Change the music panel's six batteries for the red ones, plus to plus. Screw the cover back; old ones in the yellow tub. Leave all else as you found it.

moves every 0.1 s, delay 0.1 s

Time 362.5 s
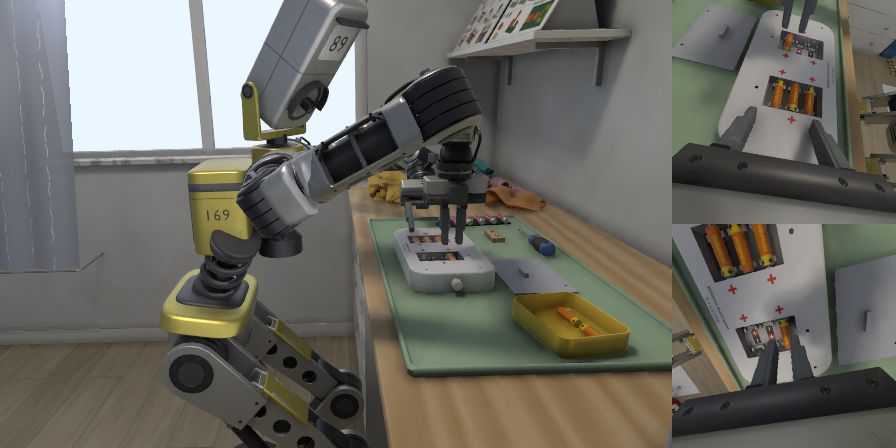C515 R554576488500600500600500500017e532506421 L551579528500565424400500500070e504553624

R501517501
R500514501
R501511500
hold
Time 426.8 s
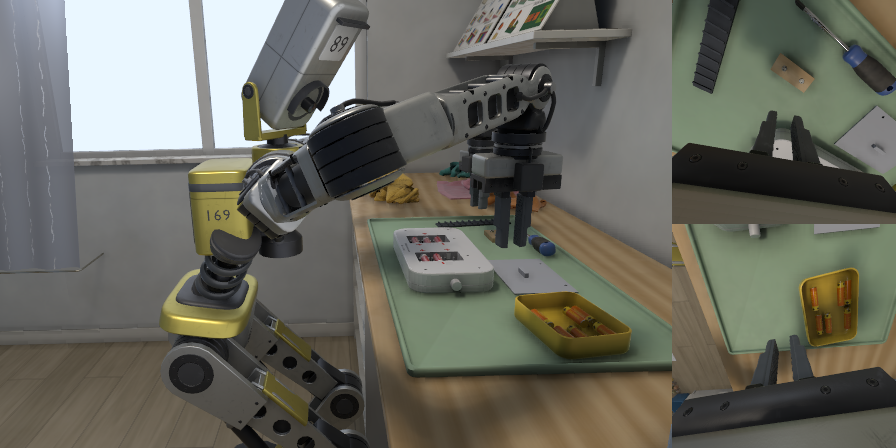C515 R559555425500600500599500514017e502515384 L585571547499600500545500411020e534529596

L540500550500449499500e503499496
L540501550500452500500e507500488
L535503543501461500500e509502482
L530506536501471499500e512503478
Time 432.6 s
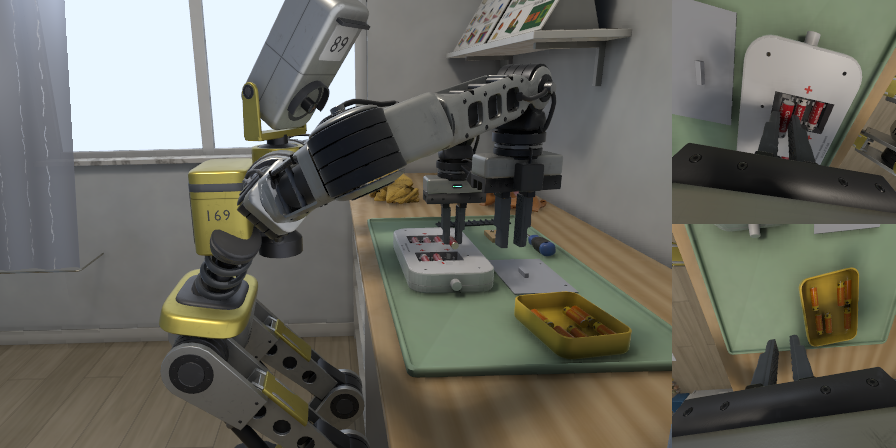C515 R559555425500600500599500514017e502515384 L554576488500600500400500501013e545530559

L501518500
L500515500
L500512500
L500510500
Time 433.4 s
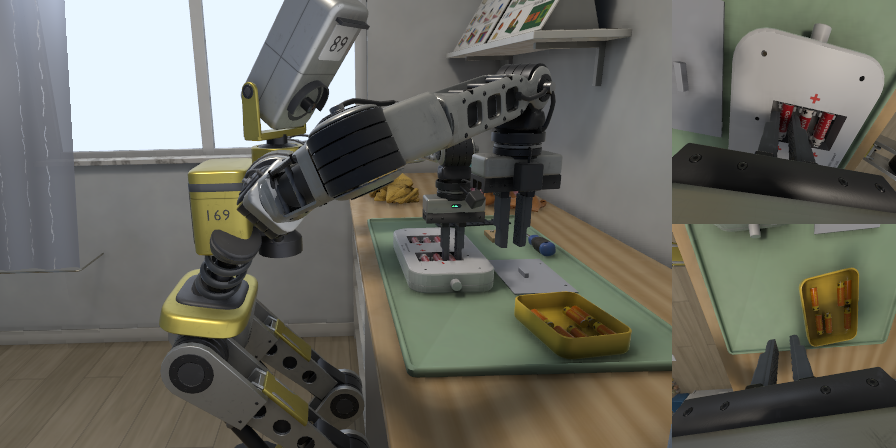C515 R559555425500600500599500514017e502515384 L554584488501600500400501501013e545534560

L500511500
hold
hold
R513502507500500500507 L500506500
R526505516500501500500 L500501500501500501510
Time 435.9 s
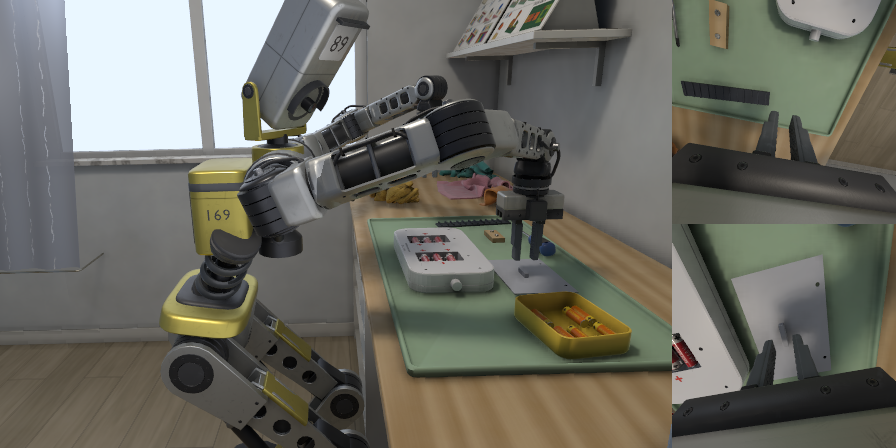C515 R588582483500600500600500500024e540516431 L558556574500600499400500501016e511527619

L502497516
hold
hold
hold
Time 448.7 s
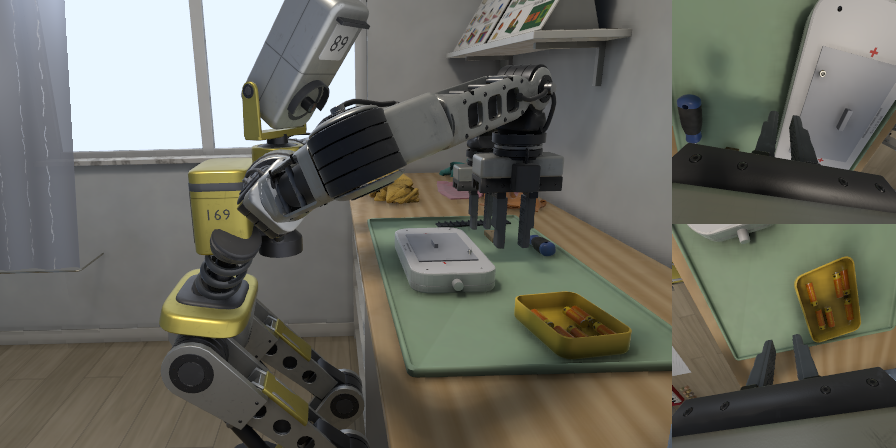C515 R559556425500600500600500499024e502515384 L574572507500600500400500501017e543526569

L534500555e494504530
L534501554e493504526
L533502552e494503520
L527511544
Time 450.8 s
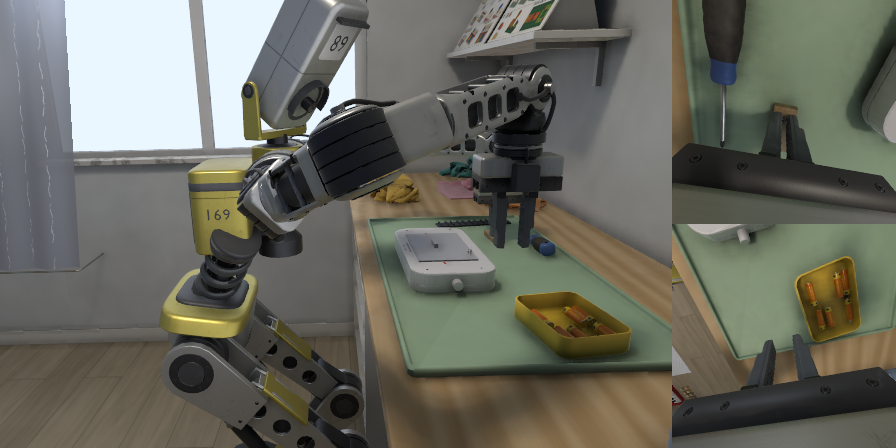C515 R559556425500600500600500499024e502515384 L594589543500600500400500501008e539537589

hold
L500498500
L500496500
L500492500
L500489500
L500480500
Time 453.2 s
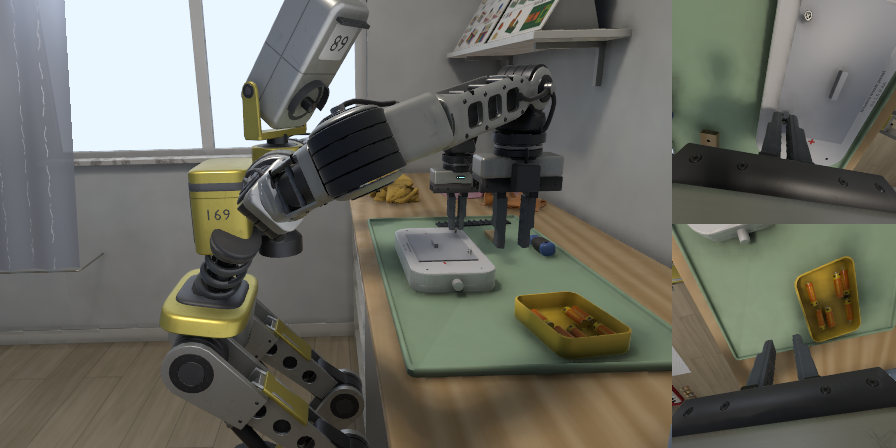C515 R559556425500600500600500499024e502515384 L562576516500600500400500501008e540528584

L501505501
L500505500
L500505500
hold
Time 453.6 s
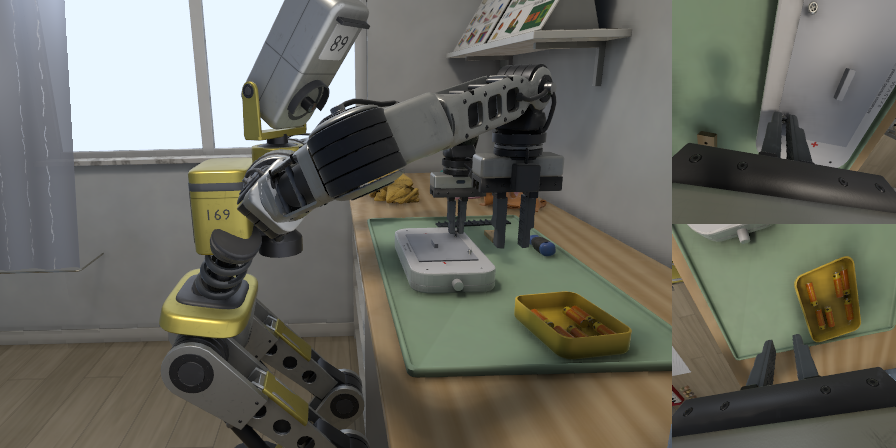C515 R559556425500600500600500499024e502515384 L563579517500600500400500501008e540530585

hold
hold
R504498511500502500528 L500500500500500500510
R508497523500504500500 L501498500500500500509
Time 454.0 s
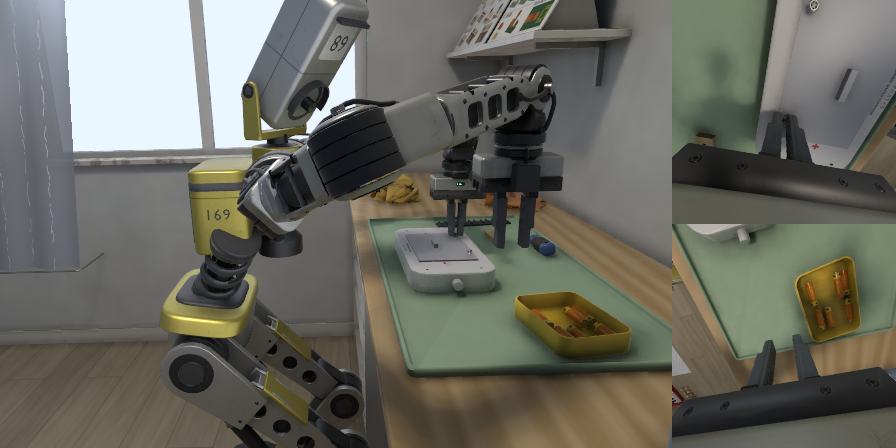C515 R559556425500600500600500499024e502515384 L563579517500600500400500501008e540530585

R512496535500506500500 L503488501
R514495542500508500500e524480525 L507478502500497500525
R515494546500510500500e525479529 L518480505499482499500
R515494546500511500500e525482531 L529488509499466499500
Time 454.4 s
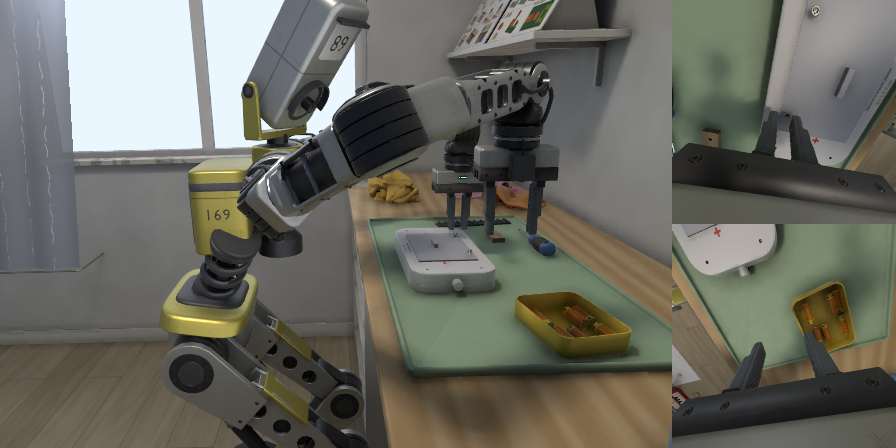C515 R563554439500600500600500491052e510509391 L564574517500600500400500499027e540528585

R515494545501510500500e524485532 L532494510499455499500
R514494543501509500500e522487532 L528496508498449499500
R511495535500506500500e518491527 L524497507498447499500
R508497525500503500500e512495520 L523498507498446499500
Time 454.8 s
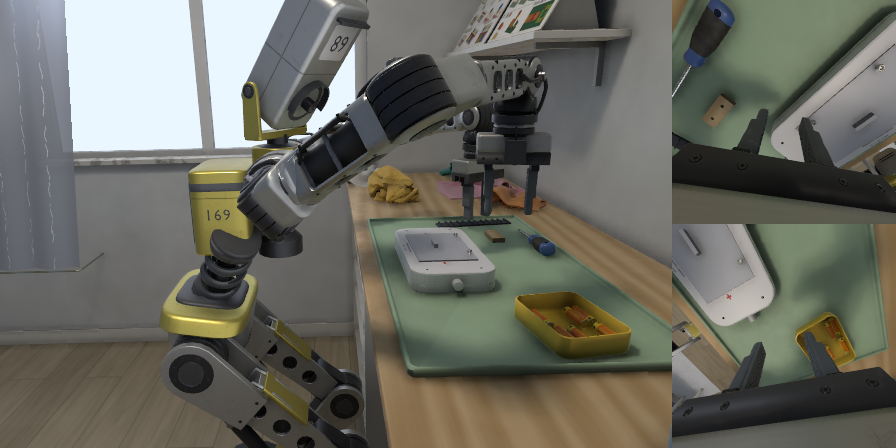C515 R569551458500600500597500476052e520502406 L576571521502600498419501441042e539526584

R505499512 L522498505497446499500
L521498505496446499500
R500500500 L521498506496446500500e500496497
L521498506496446501500e500495495
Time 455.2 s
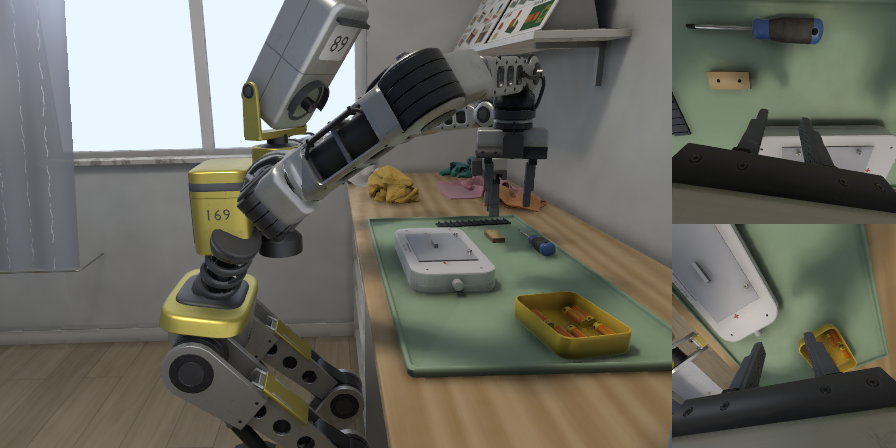C515 R571550465499600500596500473052e523500412 L586570524505600497488497401042e540525583

L521497506495446500500e501496495
L522499506495447500500e502499494
L523500506495447501500e503500491
L525502506495447502500e502500489
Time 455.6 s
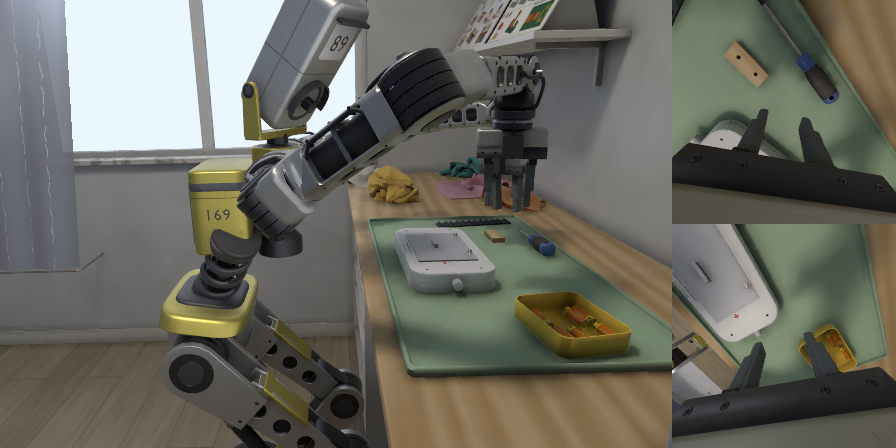C515 R571550465500600500596500473052e523500412 L597569528508600495571491430042e540523579

L527507505495448501500
L529512503495454501500
L526518501496472501500
L520518500499489500500
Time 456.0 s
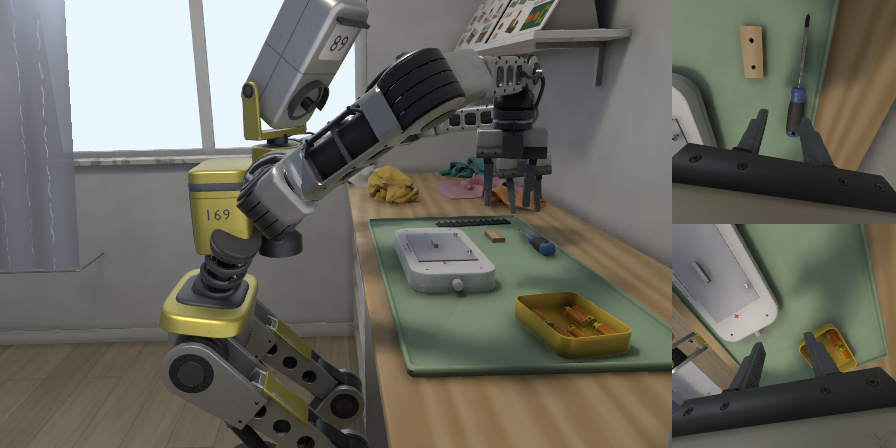C515 R571550465500600500596500473052e523500412 L608573530509599493599490494042e543527571

L511512500
hold
hold
hold
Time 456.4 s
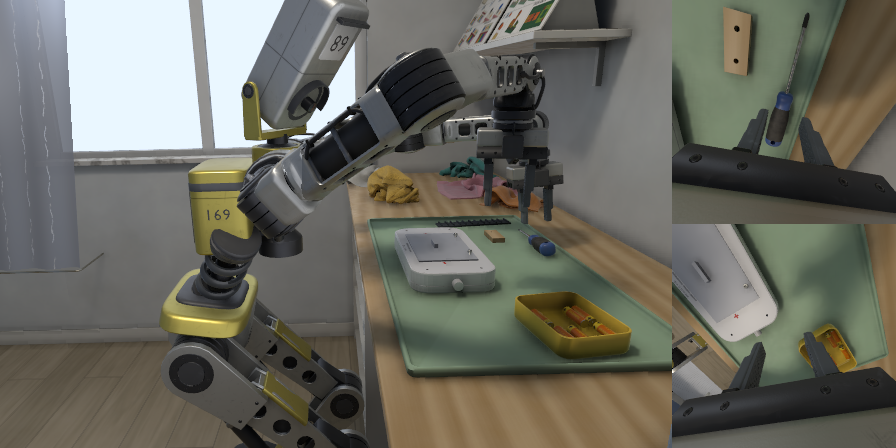C515 R571550465500600500596500473052e523500412 L612577530510599494599490498042e544529568

hold
L501510499500501500500
L501521499
L502526499500501500500
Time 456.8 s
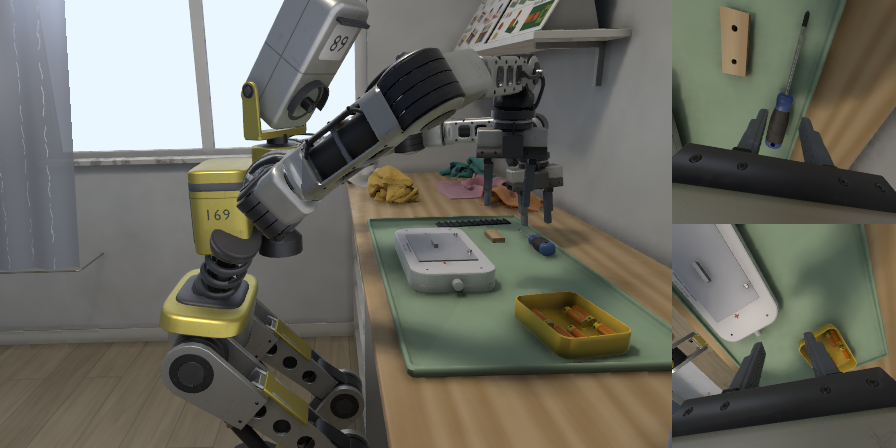C515 R571550465500600500596500473052e523500412 L613580530510599494599490497042e544529568

L502524499
L501519498500501500500
L501514499
L501507500
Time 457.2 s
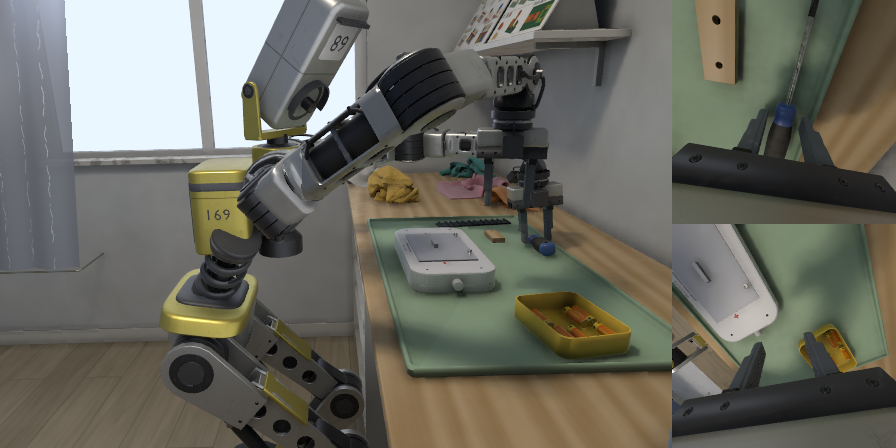C515 R571550465500600500596500473052e523500412 L613589529510599494599490496042e545535568

L500503500499500500460
L500500499499500499460
L500500500500500500462
hold
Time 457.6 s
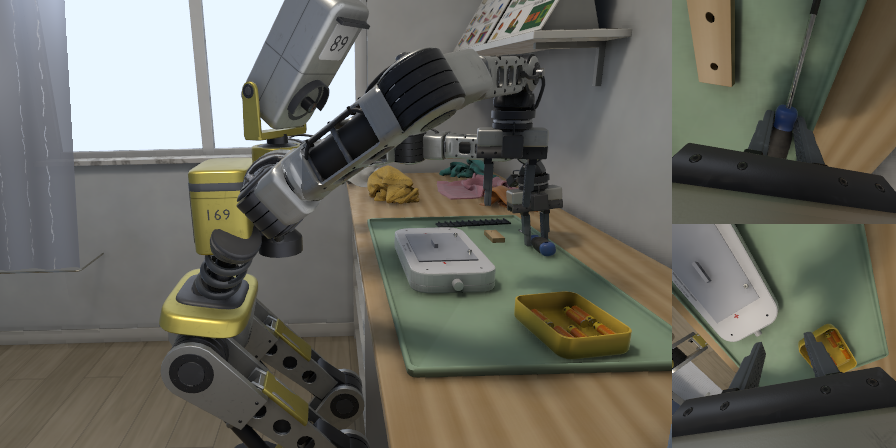C515 R571550465500600500596500473052e523500412 L613591529510599493599489496027e545536569

L500497500
L499487501e498491502
L497475501500502499500e498483504
L495470500501513494500
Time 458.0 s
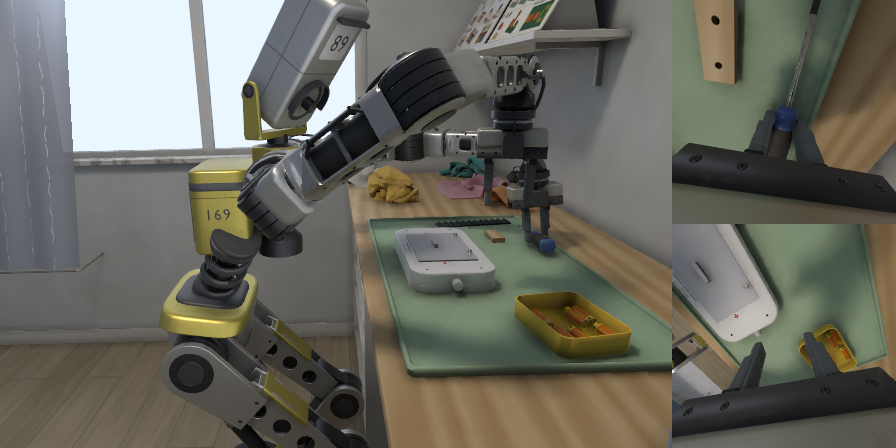C515 R571550465500600500596500473052e523500412 L613587530510599493599490496027e545534569

L493471498503526490500
L493475497505535487500
L493480496506539485500
L493484495508541484500e491490524
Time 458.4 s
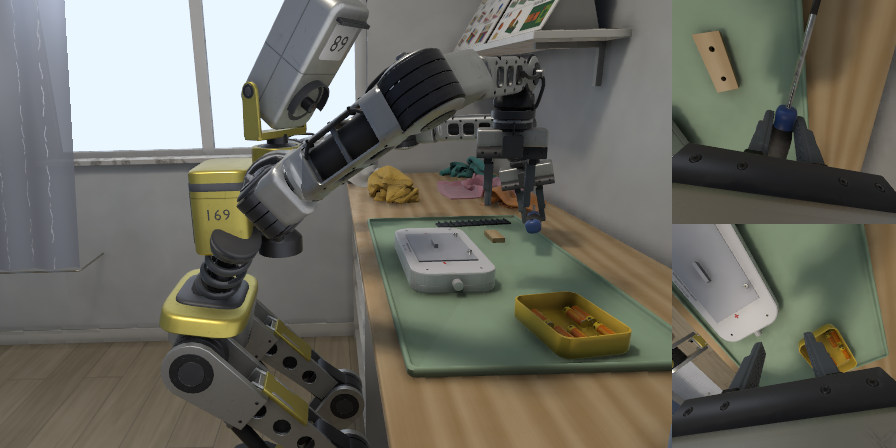C515 R571550465500600500596500473052e523500412 L610575529523597492586476456027e542527577

L493485495510540483500
L493486494513539483500
R500500500500501500500 L493487494515538483500
L494488494516538482500
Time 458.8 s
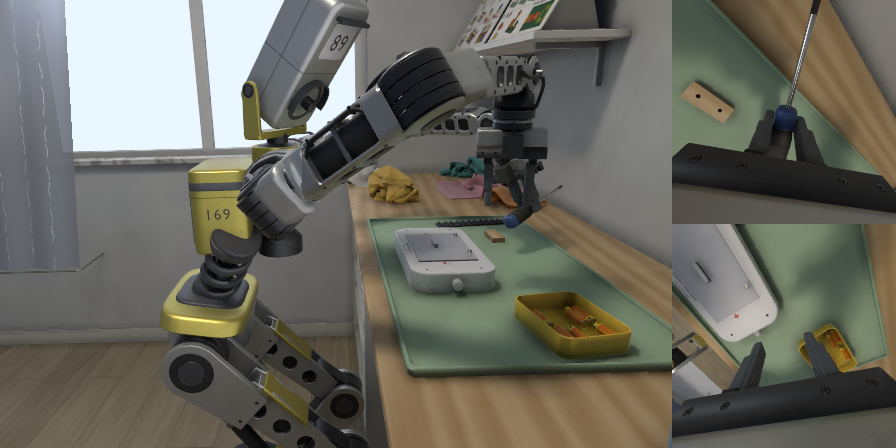C515 R571550465500600500596500473052e523500412 L607569526541591490538473412027e538524586

L494488495518537482500e491491513
L494488495520535482500e492489510
L494488494522534482500e493492509
L494489495523533481500e493492508
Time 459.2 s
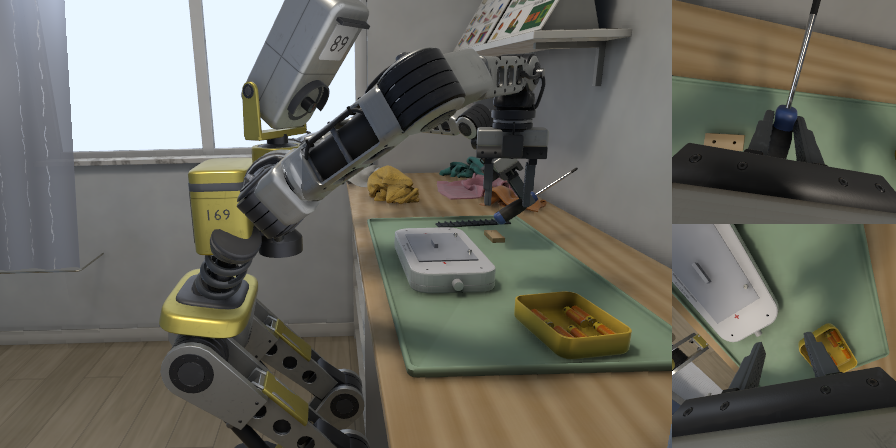C515 R571550465500600500596500472052e523500412 L605564524558581487480499402027e535521591

L494490494525532481500e493491507
L493489494526530481500e494490504
L493489494528529480500e494489503
L493490494529528480500e494488501
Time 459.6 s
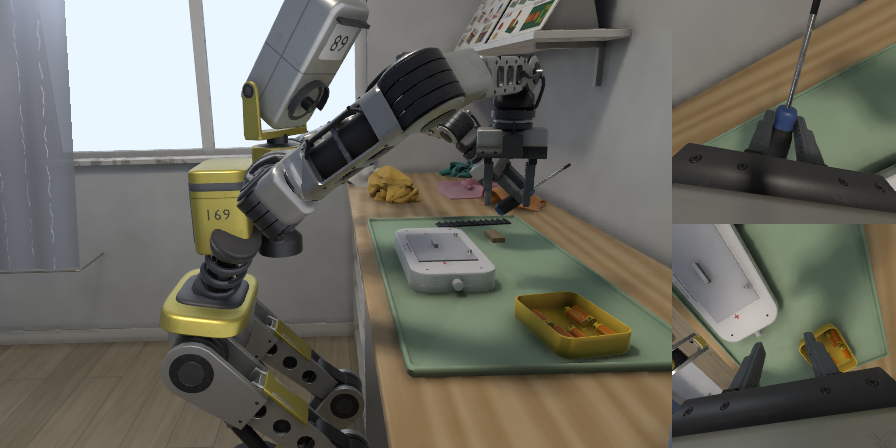C515 R571550465500600500596500472052e523500412 L602559521572568485444544429027e532517594

L493490493530526480500
L493490493532524480500
L493490492533522480500
L492490492534520479500e496483491
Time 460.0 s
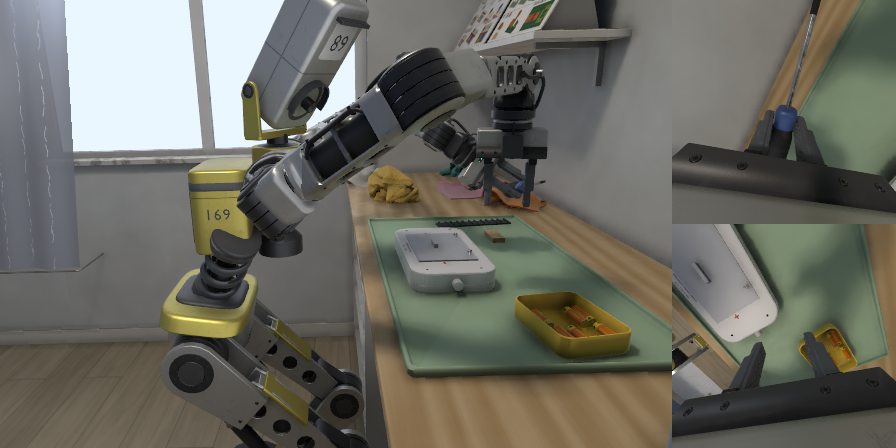C515 R571550465500600500596500472052e523500412 L599554517585550484448585491027e529510593

L492490492535519479500e495481488
L491490492535517479500e495481485
R501499502 L491490491536515479500e496480482
R503495509 L491490491537512479500e496479477
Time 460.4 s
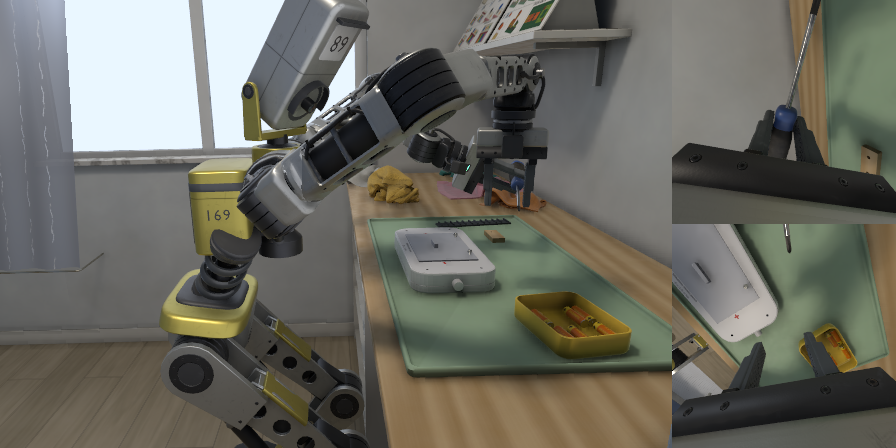C515 R571550465500600500596500472052e523500412 L595551514592534483476587543027e528504589

R506490518 L490491490538510479500e496479472
R508486526 L489491489538509479500e495479468
R509484530 L488491488538507479500e498486471
R510483531 L486491486538505479500e498489467
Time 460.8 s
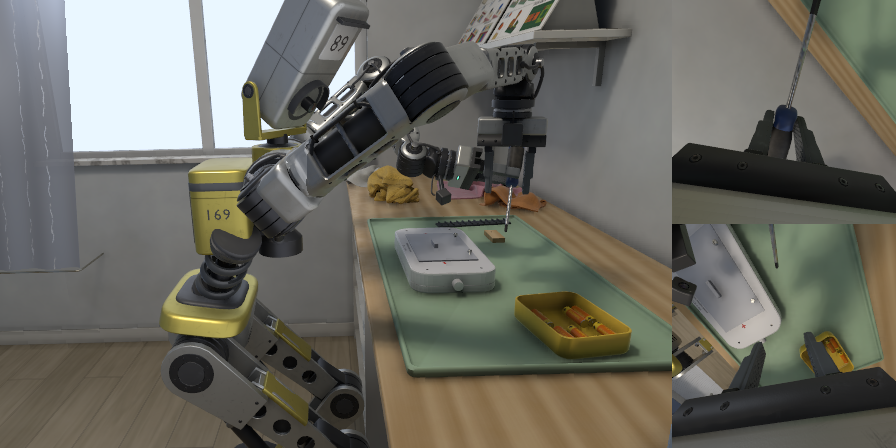C515 R574545474499600500596500472052e526498419 L591546509597515483508549587027e526495577

R510483531 L485492485536503481500
R508486526 L484492483526501486500
R506490520 L485496484514500493500
R504494511 L491498490505500497500
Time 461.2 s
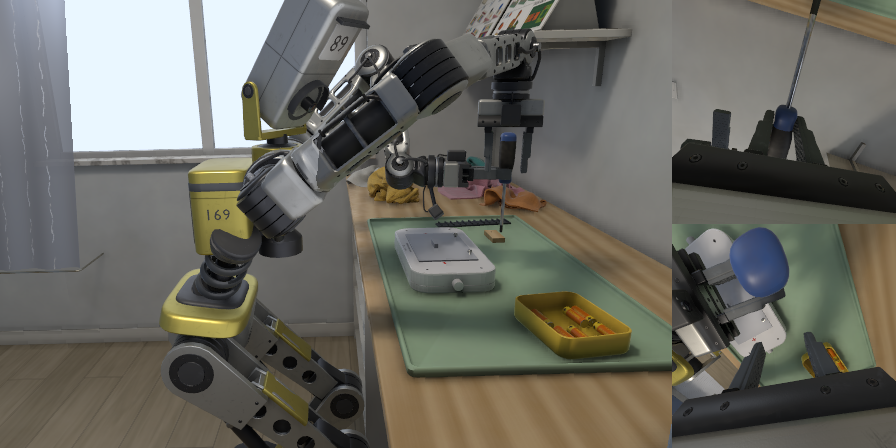C515 R577539486499600500596501472052e530497432 L585543502598501483517503598027e524489561

hold
hold
hold
hold
R505500509500493499500
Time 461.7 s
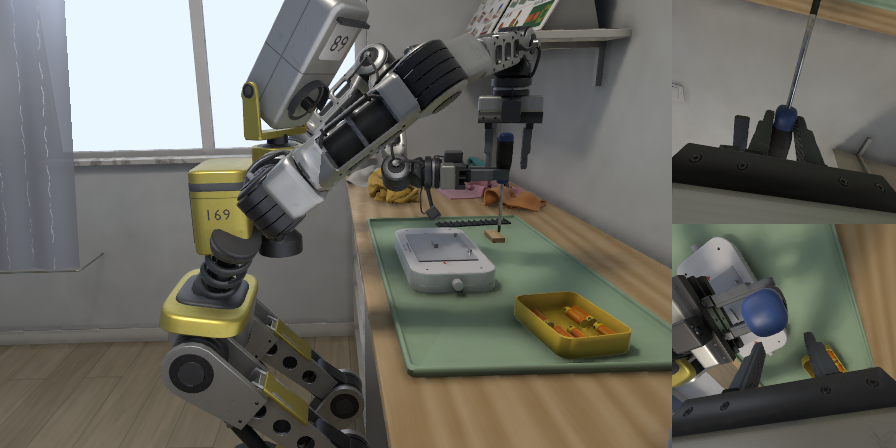C515 R578538488500600500596500472052e530497436 L583543501598500483517500598027e524489558

R509500518500487499500
R508500523500488500500
R506500523500493500500e504502525
R504500520e502501522
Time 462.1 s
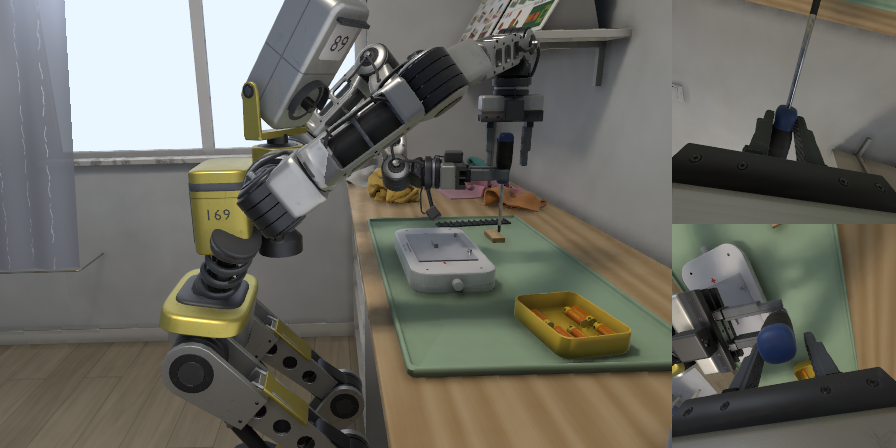C515 R580538496500600500599500487052e532498443 L583543501599500483517500599027e524489558

R503500516e501502516
R502501508e501502508
Re500500502
R500500500
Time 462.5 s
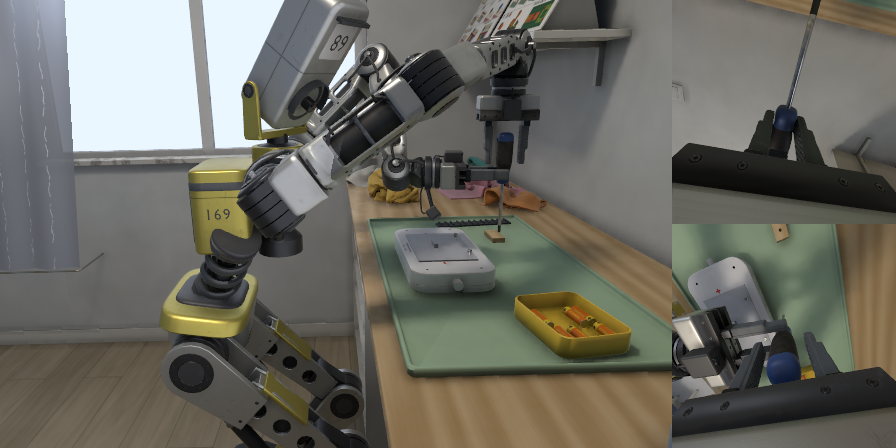C515 R581538501500600500599500488052e533499450 L583543501598500483517500598027e524489558

hold
R500500500500500500460
R500500500500500500460
R500500500500500500468
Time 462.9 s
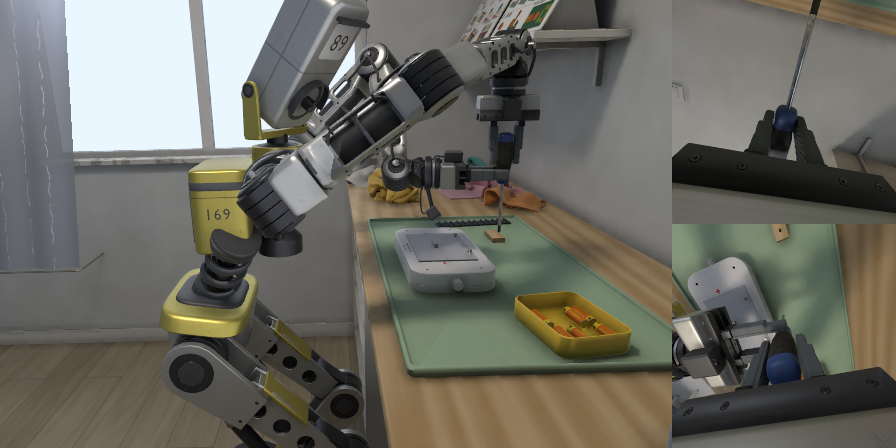C515 R581538501500600500599500488030e533499450 L583543501598500483517500598027e524489558

hold
hold
hold
L500500500500500500525
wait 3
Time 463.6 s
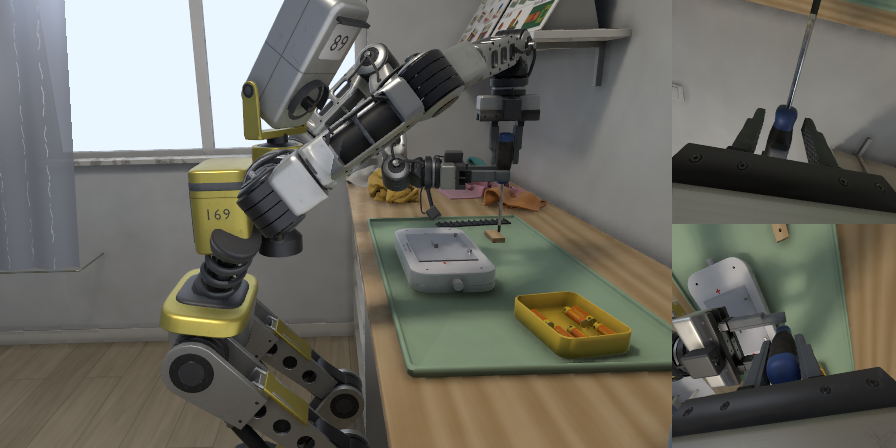C515 R581538501500600500599500488029e533499450 L583543501598500483517500598052e524489558

L493500502
L480500506
L474501509493502507518
L476505509481504519500
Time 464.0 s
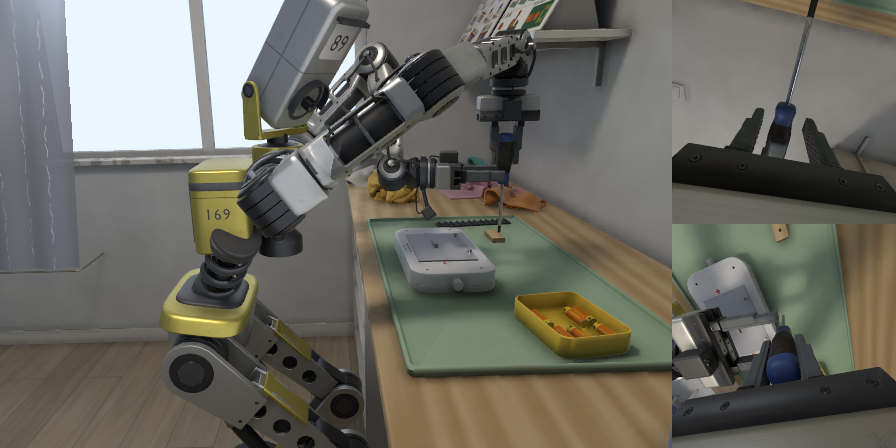C515 R581538501500600500599500488029e533499450 L579543502598500483517500598052e523488558

L481508510473504527500e495505556
L485510510471503530500e494512560
R498497499500495500500 L489510510472502531500e493518559
R495495497500486500500 L492511510472501532500e491521555
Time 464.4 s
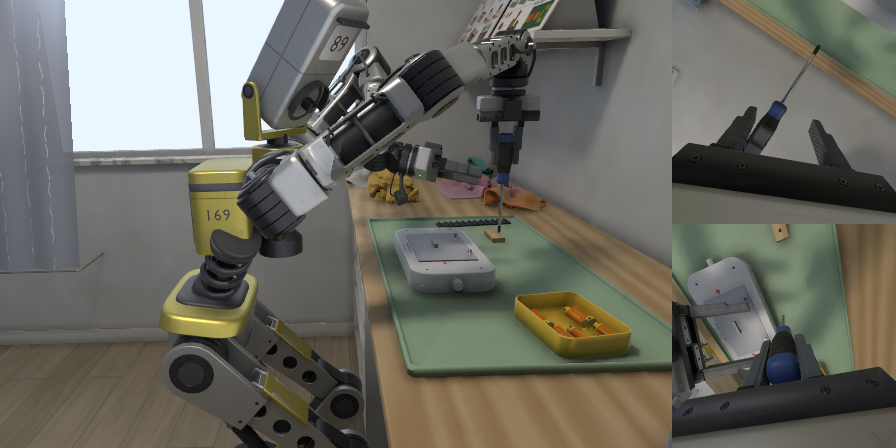C515 R581538501500600500599500488029e533499450 L570546506593525473515541590070e520490579

R491495493500475500500 L492511510473499533500e488522549
R487496491500464500500 L492511509475497533500
R486497490500456500500 L493510509476495534500
R486499491500452500500e499502480 L493509509477494535500
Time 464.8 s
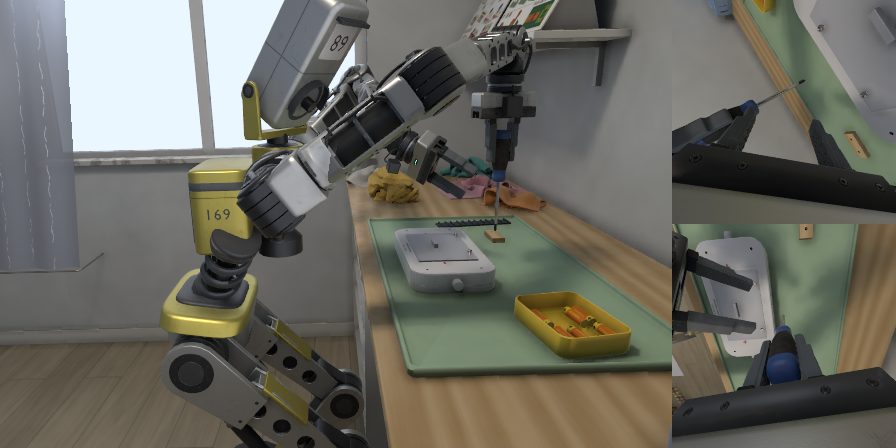C515 R578536499500600500597500523029e532498445 L566551510575551458485575564070e515499601

R486500491500450500500e498502482 L492508509479493536500
R486499491500449500500e499504483 L491508509481493537500
R487500490500450500500e501506483 L491508510482492537500
R487500491500450500500e501506484 L491508511483491538500
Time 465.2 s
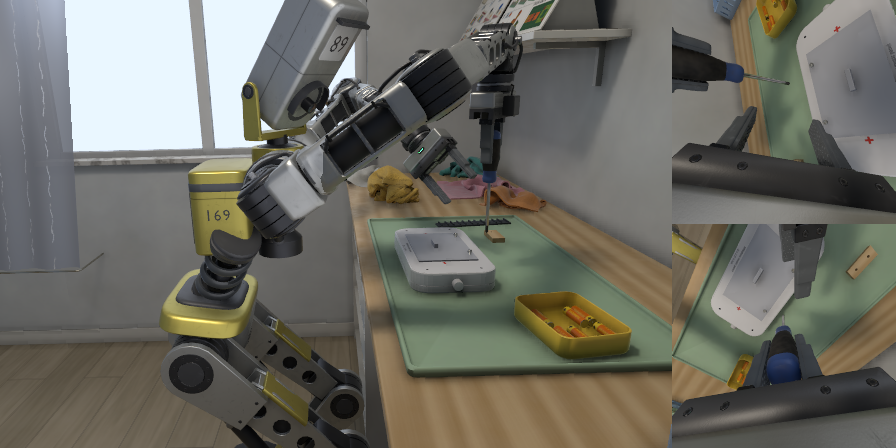C515 R572536494501600500556499583029e532499437 L563554514548567444439572534070e510507611

R486500491500451500500e501506484 L489508511486491539500
R485500490499454500500e500507485 L488508512488491540500
R486500490499462500500e499506486 L488510517490492537500
R488500493500472501500e499505489 L487513526492493531500
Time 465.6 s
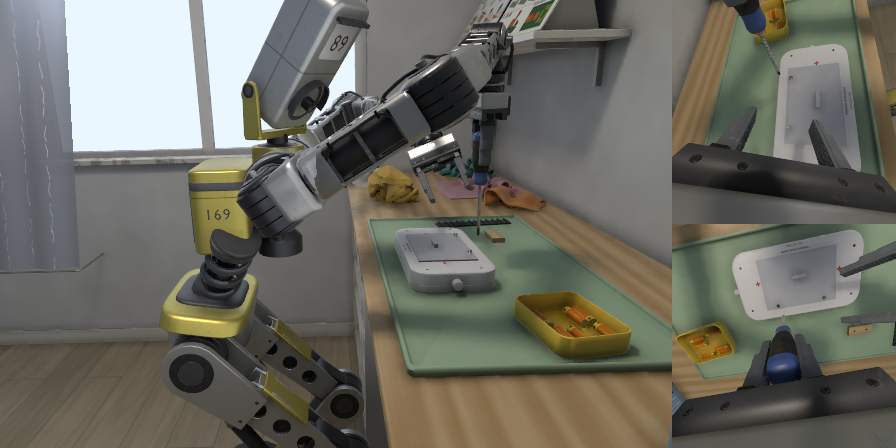C515 R566536490501600500486500599029e533502429 L559557519517571431406532509070e510517617

R492499496500483501500 L486520534495496521500
R496500498500493500500 L485531540498498510500
L488535532
L494532513
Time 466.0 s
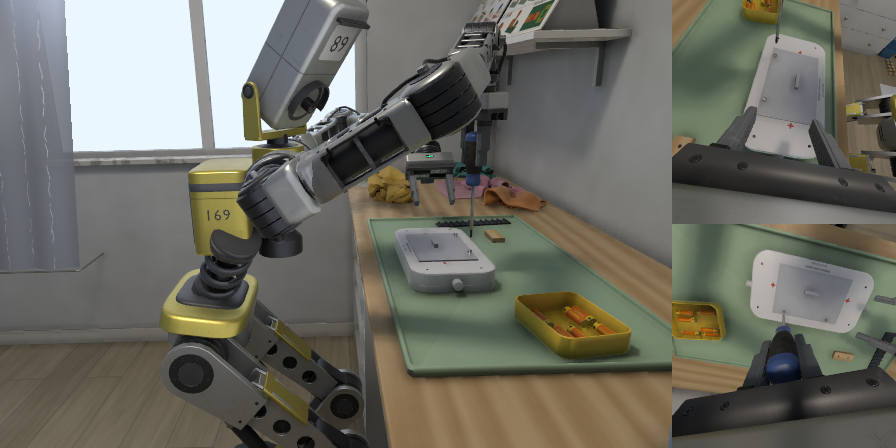C515 R562536488500600500459500591029e533504426 L553566533500566425400500501070e501528625

L498522500501501500500
L499510498
R500499500 L500502499
hold
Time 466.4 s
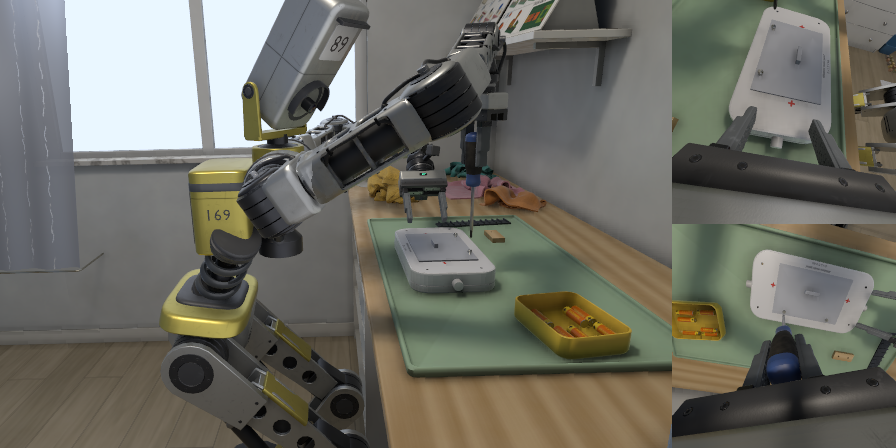C515 R562536488500600500459500591029e533504426 L551576536499567426400500501070e499533626

hold
hold
R501506501500520500500 L500505500
R501511501500540500500e497496498 L501509500500499500500
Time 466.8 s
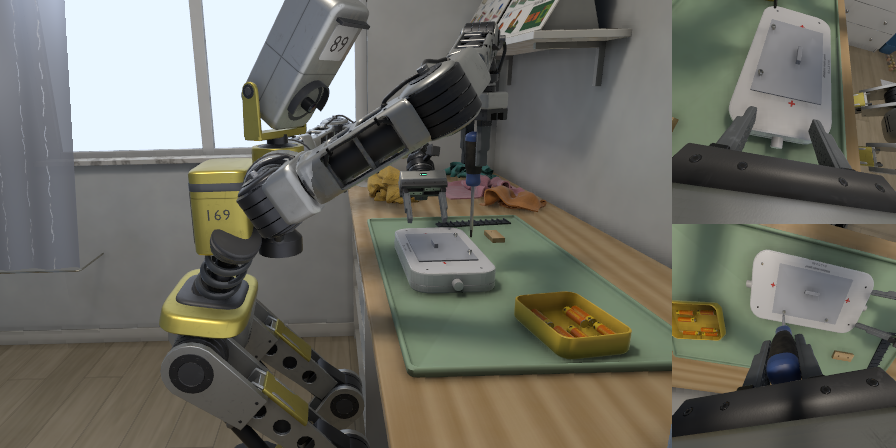C515 R562536488500600500462500593029e533504426 L551576536499567426400500501070e499532626

R501512501500548501500e495494498 L501510500
R500510501500548500500e495494499 L500508500
R500508500500548500500e495493499 L500507500
R501506500500545500500e495493500 L500507501
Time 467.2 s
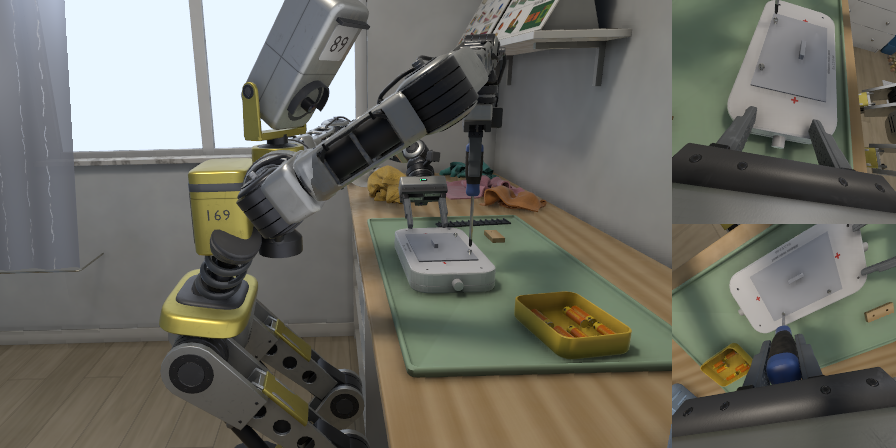C515 R562541488500600500532500595029e531502425 L551579536500567425400500500070e500533626

R501506500500528500500 L500508501
R501506501500514500500
R501504500500526500500
R501503500500546501500e494491502
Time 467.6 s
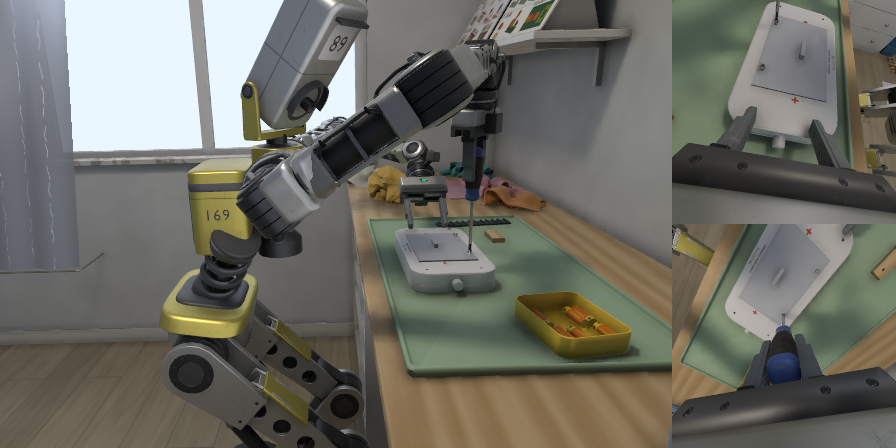C515 R563543488500600500567500574029e530500425 L551579536500566425400500500070e499534626

R501502500500556501500
R501502500499558501500e491487505
R501502500499559501500
R501502500500559501500e490486506
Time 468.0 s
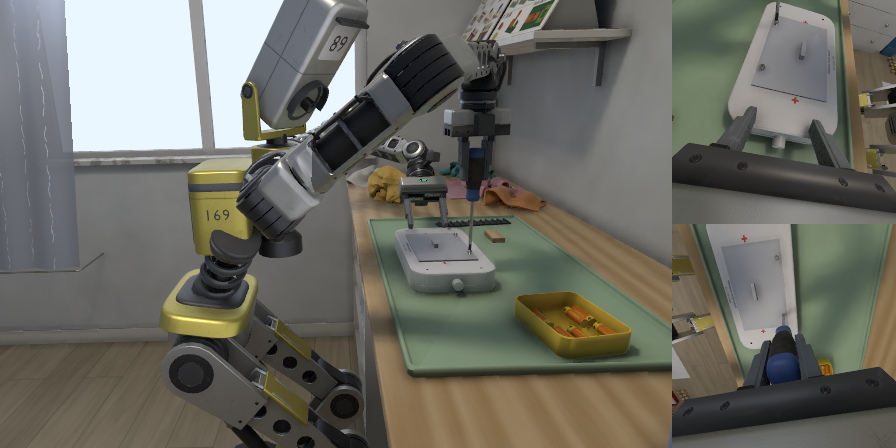C515 R563543488500600500600500500029e527496426 L551579536500566425400500500070e499534626

R501502500500559500500
R501502500500559500500e489486508
R501502500500559501500
R501502500500559501500e494493504
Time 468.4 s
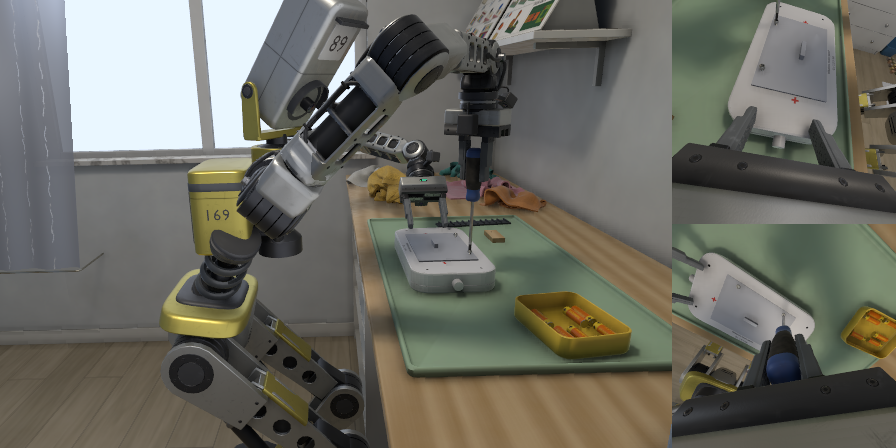C515 R563543488500600500563500423029e522490428 L551579536500566425400500500070e499534626

R500502500500558500500e499498500
R500502500500558500500e499499499
R500502500500559500500e499499500
R500502500500559501500e500501500
